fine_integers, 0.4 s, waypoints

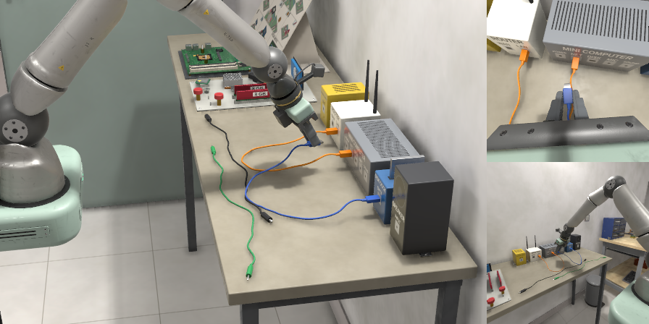R 666 69 88, 46 12 -88, 26 -97 0, 16. Base. Camera 269 -1555 893, 13 88 -46, 99 -15 -2
66591,6917,8845,-29583,-3848,-7494,1563,0,0,0

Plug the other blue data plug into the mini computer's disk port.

70872,3213,6045,-30358,-385,-7894,0,-19,32,0
